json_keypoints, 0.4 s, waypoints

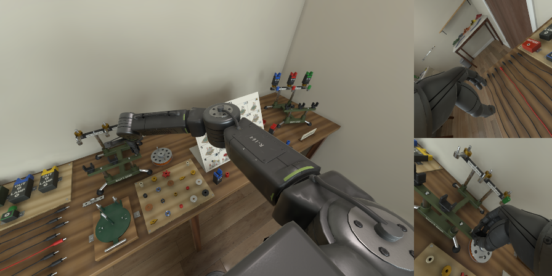R 662 -4 993, -4 1 -100, 100 5 -4, 14, tips 13 25 104, 20 52 105, 5 50 105, -9 35 47, -18 35 43. L 470 686 1042, -1 0 -100, 8 -100 0, 44, tips 12 -11 105, 20 -67 105, 6 -68 105, -8 -34 55, -18 -33 50. Base. Head -30 43. Camera 127 -38 1476, 63 -37 -68, -51 -86 0
{"right": {"points": [666.8, -4.6, 1112.4, 645.3, -4.4, 993.2, 678.8, -2.9, 991.9], "thumb": [12.5, 24.9, 103.8], "index": [19.9, 51.6, 104.8], "middle": [4.5, 50.4, 105.2], "ring": [-8.8, 35.4, 47.0], "little": [-18.2, 34.7, 43.0]}, "left": {"points": [470.8, 686.1, 1161.9, 472.2, 654.2, 1041.8, 467.1, 718.2, 1041.9], "thumb": [12.4, -10.8, 104.6], "index": [20.3, -67.2, 105.1], "middle": [5.7, -67.9, 104.9], "ring": [-7.9, -33.8, 55.1], "little": [-18.1, -33.2, 49.8]}, "base": [0.0, 0.0, 0.000], "head": [-0.531, 0.752]}

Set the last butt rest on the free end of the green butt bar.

{"right": {"points": [675.8, 4.8, 1104.8, 662.4, 5.5, 985.1, 682.5, 6.8, 984.6], "thumb": [13.1, 38.8, 99.2], "index": [19.0, 45.5, 102.9], "middle": [5.0, 43.6, 102.4], "ring": [-9.0, 35.6, 46.6], "little": [-17.8, 34.8, 43.2]}, "left": {"points": [470.5, 685.4, 1162.6, 471.8, 653.4, 1042.5, 466.6, 717.6, 1042.6], "thumb": [12.5, -10.9, 104.6], "index": [20.3, -67.4, 105.1], "middle": [5.7, -68.0, 104.8], "ring": [-7.9, -33.7, 54.6], "little": [-18.0, -33.3, 49.8]}, "base": [0.0, 0.1, 0.000], "head": [-0.530, 0.752]}
